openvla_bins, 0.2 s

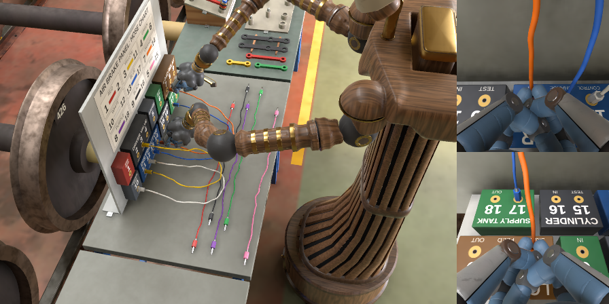R -230 -289 2208, -52 45 72, -73 20 -65, 0, tips 0 27 133, -29 2 101, 4 11 175, -8 -5 177. L -270 -41 2180, -53 44 73, 42 88 -23, 0, tips 0 -27 133, -29 -1 101, 3 -11 175, -6 5 176. Base. Camera 1705, -4 -64 -77

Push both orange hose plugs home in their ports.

123 125 128 128 128 128 0 128 127 127 128 128 128 128 128 128 128 131 129 122 127 127 128 128 128 0 128 128 126 128 128 128 128 128 128 125 125 129 128 128 128
